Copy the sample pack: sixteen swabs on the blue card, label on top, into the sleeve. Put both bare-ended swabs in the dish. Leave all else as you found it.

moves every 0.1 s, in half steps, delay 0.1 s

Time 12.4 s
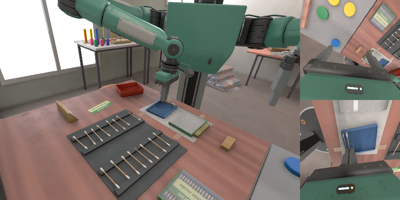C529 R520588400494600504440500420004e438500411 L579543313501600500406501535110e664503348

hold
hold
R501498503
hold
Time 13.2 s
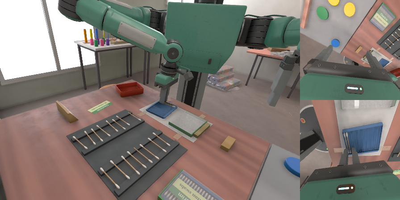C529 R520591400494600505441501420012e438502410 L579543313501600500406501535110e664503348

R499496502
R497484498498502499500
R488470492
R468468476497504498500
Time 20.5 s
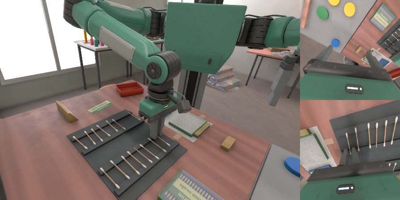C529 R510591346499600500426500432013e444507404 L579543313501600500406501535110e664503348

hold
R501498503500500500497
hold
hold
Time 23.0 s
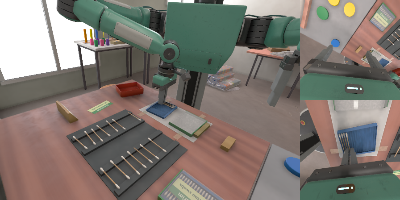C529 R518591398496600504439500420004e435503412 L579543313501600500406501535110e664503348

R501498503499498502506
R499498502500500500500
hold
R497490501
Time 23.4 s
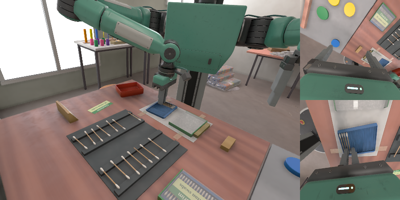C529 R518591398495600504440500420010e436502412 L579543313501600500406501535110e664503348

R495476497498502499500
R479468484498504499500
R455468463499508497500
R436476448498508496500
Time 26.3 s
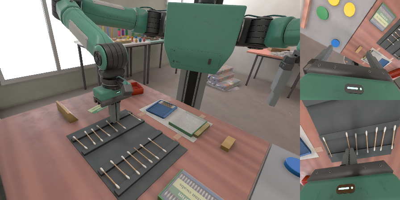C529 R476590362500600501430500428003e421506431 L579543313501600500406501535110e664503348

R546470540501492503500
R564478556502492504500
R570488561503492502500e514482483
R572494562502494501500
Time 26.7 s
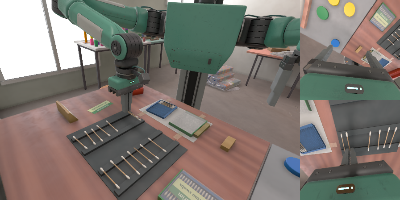C529 R487584371497600502434499425004e422502430 L579543313501600500406501535110e664503348

R571498563502494501509
R571502563502494501500
R572506562502496501500
R570510561502496501500e529498459
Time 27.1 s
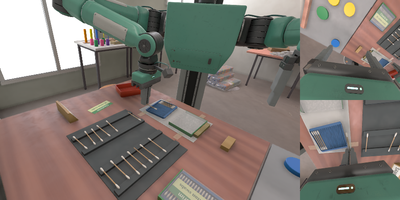C529 R502584384496600502438499422004e426500425 L579543313501600500406501535110e664503348

R567514558e533500457
R554516550500498500500e533506462
R536520533500498500500
R518520519
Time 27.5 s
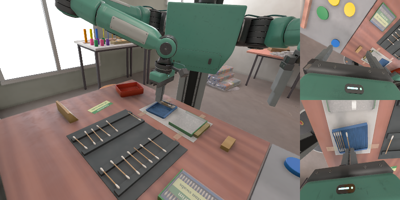C529 R516588395495600503440499420004e433500416 L579543313501600500406501535110e664503348

R506518509
R501512503
hold
hold
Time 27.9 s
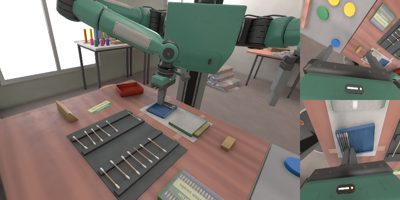C529 R517591397495600503440500420004e435503413 L579543313501600500406501535110e664503348

hold
R499500502500500500510
R499500502500500500509
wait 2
R500490500
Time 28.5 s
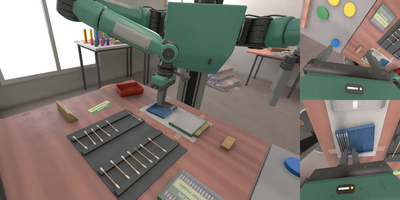C529 R517591397495600503440500420013e435503413 L579543313501600500406501535110e664503348

R499474494500502500500
R494466472499506497500
R489468440498508496500
R483476417497508498500e502490501
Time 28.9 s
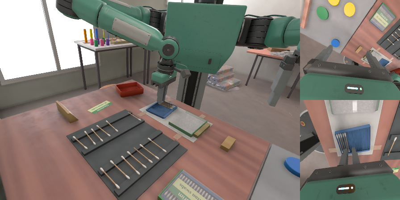C529 R517587394496600503438500421013e434501414 L579543313501600500406501535110e664503348

R482486407498508499500e507494493
R482494404498508499500
R482498404498508499500
R483500402497506498500
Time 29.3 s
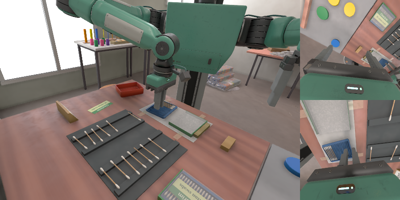C529 R513584374498600502433500425013e435500413 L579543313501600500406501535110e664503348

R483504405497504498500
R482508407498506499500e526518472
R483512410e529516471
R486516426498502499500
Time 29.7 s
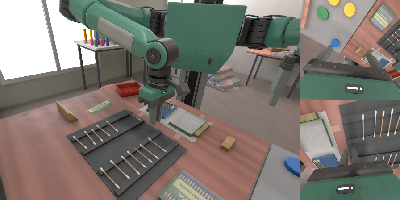C529 R509585352499600502430500429013e440503408 L579543313501600500406501535110e664503348

R491520451496502499500
R496518473
R498518492
R499512502
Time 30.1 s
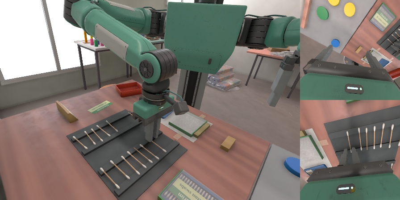C529 R507589340499600500429500430013e444507404 L579543313501600500406501535110e664503348

hold
hold
hold
R499498502500500500497
R499498502500500500496
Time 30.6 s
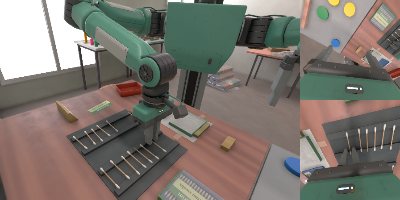C529 R507591340499600500429499430013e444508403 L579543313501600500406501535110e664503348

hold
R501500503500500500497
hold
hold
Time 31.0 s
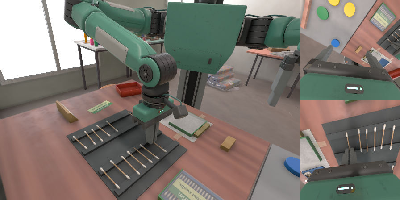C529 R507591339499600500429500430004e444508403 L579543313501600500406501535110e664503348

R501490506
R501476510500498500500
R503468531502494501496
R509470563503490502500
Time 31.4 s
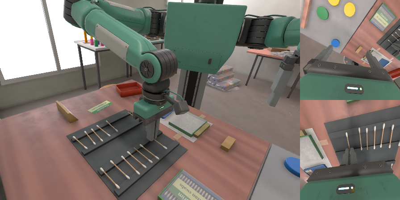C529 R507588341499600500430500429003e444507404 L579543313501600500406501535110e664503348

R513478585503490502500
R515486596501492503509e475476527
R514494598502492501500
R514498598503492502500
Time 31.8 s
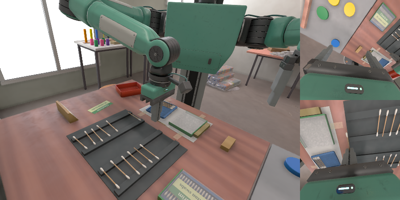C529 R510584360497600501435499424003e439502409 L579543313501600500406501535110e664503348

R517504598503494502500
R516506599502494501500
R514508595502494501509e490496512
R514512591502496501500e493498507
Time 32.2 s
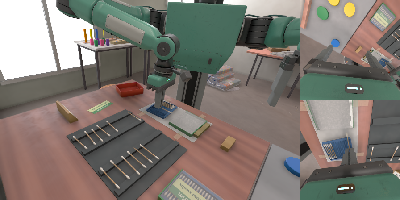C529 R514585381496600502439499421004e435500414 L579543313501600500406501535110e664503348

R512516573502496501500e497506501
R507520550e499512497
R506522528
R502520511
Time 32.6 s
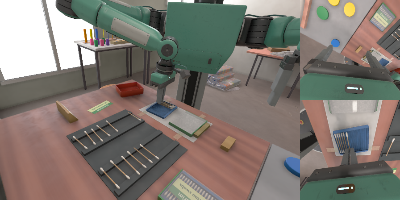C529 R516589395495600503441499419004e434500414 L579543313501600500406501535110e664503348

R501512503
R499504502
hold
hold
hold
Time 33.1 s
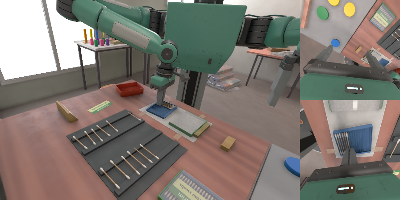C529 R516591395495600503441500419004e434503414 L579543313501600500406501535110e664503348

R499498502500500500510
R499498502500500500509
hold
hold
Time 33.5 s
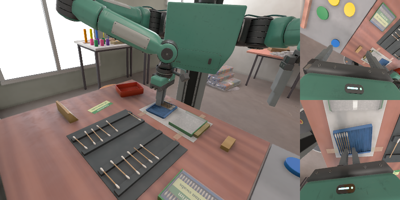C529 R516591395495600503441500419013e434503414 L579543313501600500406501535110e664503348

R500490500
R495476497500502500500
R477468485499506497500
R450468463498512496500
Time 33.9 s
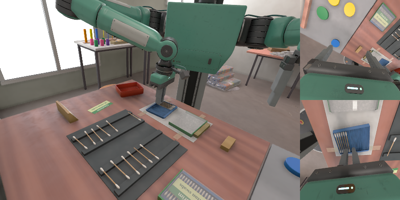C529 R515588394496600503440500420013e434501415 L579543313501600500406501535110e664503348

R432476448497514498500
R421486441498510499500e465498546
R421494438498508499500e472502539
R422498437498508499500e476508532
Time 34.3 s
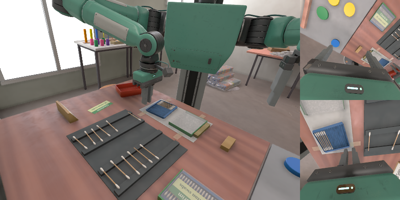C529 R500584382498600502433500425013e425500425 L579543313501600500406501535110e664503348

R423502439498508499500e481512526
R423504439498508499500e486512517
R424508440498506499500e492512509
R429512444497506501500
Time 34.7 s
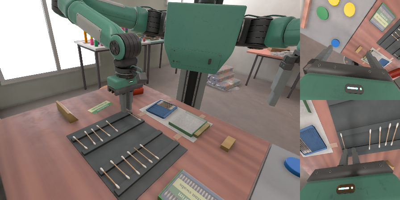C529 R482585368499600502429501430013e421502431 L579543313501600500406501535110e664503348

R442516454497504501500
R460518469498502499500
R479518484
R493516496
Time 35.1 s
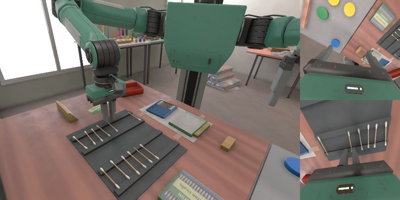C529 R471589359500600501427501431013e420505432 L579543313501600500406501535110e664503348

R500510500499500502500
R501504503
R501500503
hold
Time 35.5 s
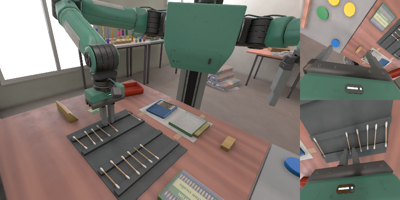C529 R470591359500600501427500431013e420506432 L579543313501600500406501535110e664503348

hold
R502498501500500500497
R502498501500500500496
hold
R501498503500500500497
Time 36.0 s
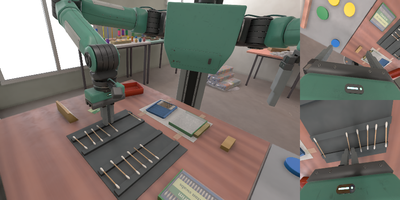C529 R470591359500600501427500431009e420507431 L579543313501600500406501535110e664503348

hold
hold
R502490504
R506476506500498500500
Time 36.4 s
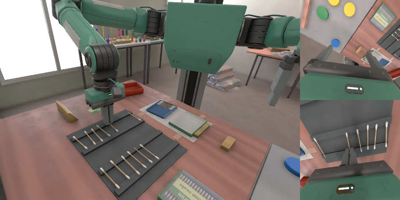C529 R471591359500600501427500431004e420507431 L579543313501600500406501535110e664503348

R523468520501494503496
R550470540501490503500
R569478555502488501500e507482493
R575486561503490502509e513482484
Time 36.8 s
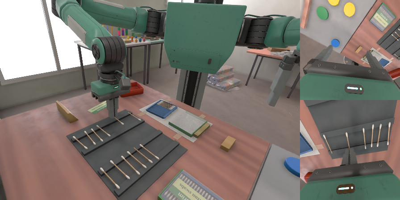C529 R476586363498600501430500428003e420504432 L579543313501600500406501535110e664503348

R576494562503492502500e517486478
R576500562502492501500
R576502562502492501500
R578504563502492501509
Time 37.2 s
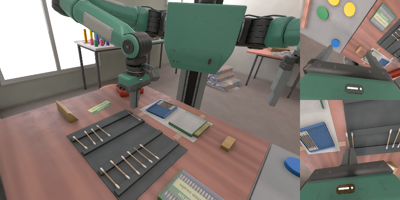C529 R493584377497600502436500423004e423500428 L579543313501600500406501535110e664503348

R575508561502494501500
R570514558502496501500e534500455
R557518547501496498500
R538520533
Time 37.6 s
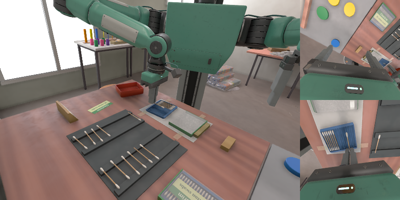C529 R510586390495600503439499421004e430500419 L579543313501600500406501535110e664503348

R520520518500498500500
R506518509
R502512504
hold
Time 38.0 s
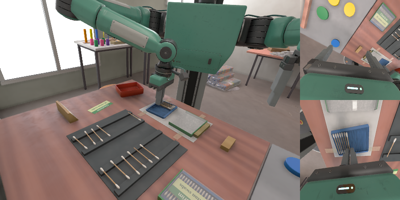C529 R515590394495600503441500420004e434502414 L579543313501600500406501535110e664503348

R499500502
hold
hold
R499498502500500500510
R499498502500500500505
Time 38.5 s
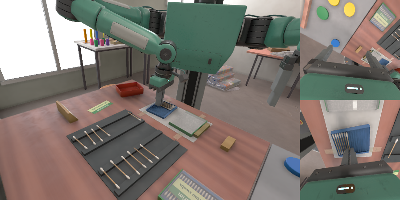C529 R515591394495600503441500419004e434503414 L579543313501600500406501535110e664503348

hold
hold
R501490498
R498474492498502499500
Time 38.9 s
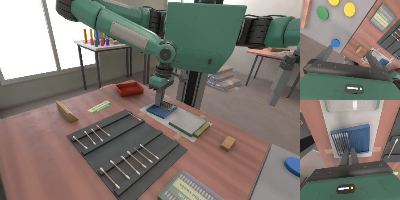C529 R515591394495600503441500420009e433503414 L579543313501600500406501535110e664503348

R493466471498504499500
R484468437499508497500
R478476409499508497500e503492499
R476486398497506498500e508498491
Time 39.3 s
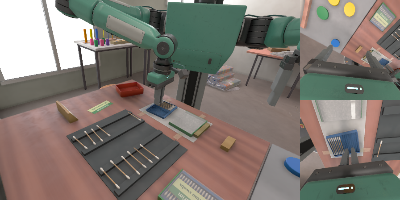C529 R513585384497600503437500422009e433500416 L579543313501600500406501535110e664503348

R476494398497506498500e513508484
R476498398498506499500e517514478
R475500397498504499500e522514474
R476504398497504498500
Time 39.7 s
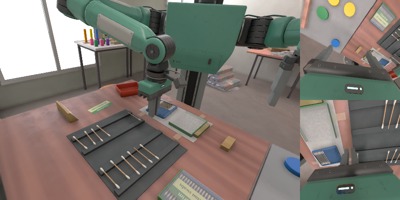C529 R507584360498600502434501425009e436501413 L579543313501600500406501535110e664503348

R478510399497504498500
R477514404497504501500
R482516421497502501500
R488518446497502501500
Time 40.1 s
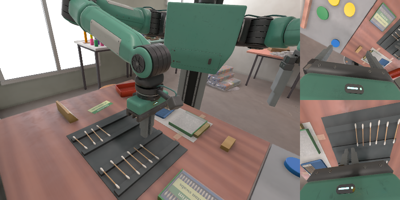C529 R502586338499600501432500427009e442505406 L579543313501600500406501535110e664503348

R493520474
R498520492
R500514500
hold
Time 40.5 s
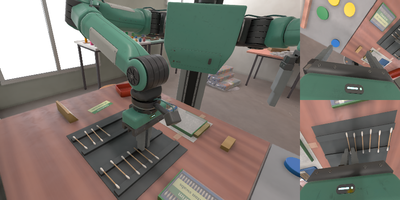C529 R501591333499600501431500427009e445509403 L579543313501600500406501535110e664503348

hold
hold
R501498503498500499497
hold
R499498502500500500500
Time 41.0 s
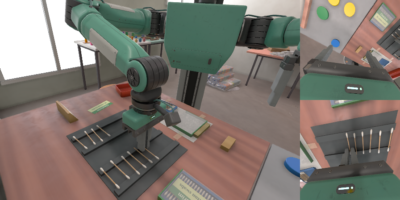C529 R501591333499600500431500427004e445510403 L579543313501600500406501535110e664503348

hold
R500490507
R501474513500498500500
R507466533502496501496
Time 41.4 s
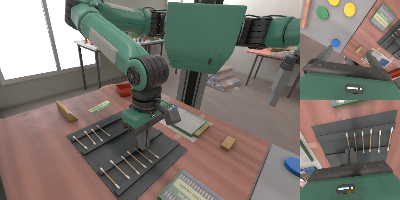C529 R501590333499600500431500427004e445509403 L579543313501600500406501535110e664503348

R513470568503494502500
R518478593503492502500e475468527
R521486603502492501509e474474528
R522494605502494501500
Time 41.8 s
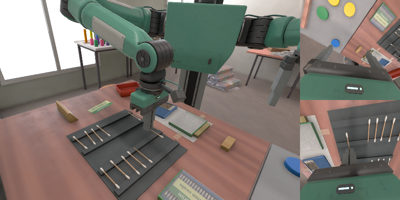C529 R504584348498600501435500424003e440503408 L579543313501600500406501535110e664503348

R523500606503496502500
R523502606503496502500
R523506606502496501500
R521510603502496501500e490496512
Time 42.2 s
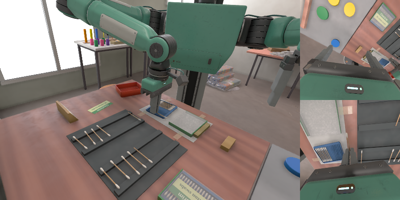C529 R510584371496600502438499421004e435500413 L579543313501600500406501535110e664503348

R520514597e496498507
R518516579502498501500e496506502
R511520555e499512497
R506522530e498514496
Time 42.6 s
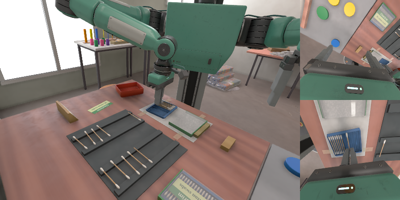C529 R514587390495600503440499420004e433500416 L579543313501600500406501535110e664503348

R501520513e501514496
R501514503
hold
hold
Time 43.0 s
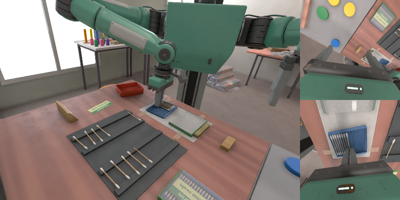C529 R514591393495600503440500420004e433503415 L579543313501600500406501535110e664503348

hold
R501498503500500500510
R501498503500500500507
hold
hold
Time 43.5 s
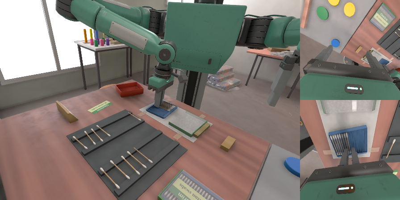C529 R514591393495600503440500420011e433503414 L579543313501600500406501535110e664503348

R497492501
R494476498
R479468484499502497500
R455468466498504496500
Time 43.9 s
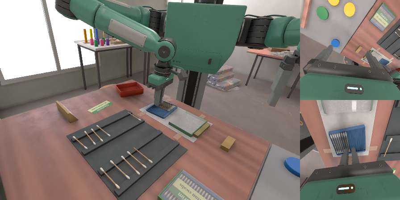C529 R513588392496600503440500420011e433501415 L579543313501600500406501535110e664503348

R437474451
R430484447498504499500e472496539
R429492444498504499500e475500534
R429496444498504499500e480506527
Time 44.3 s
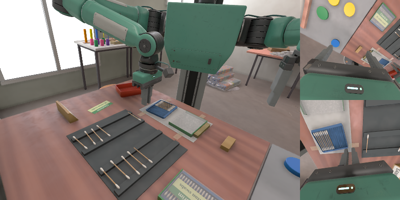C529 R500584381498600502437500422011e426500425 L579543313501600500406501535110e664503348

R428498443498504499500
R428500443
R428504443498502499500
R429506444
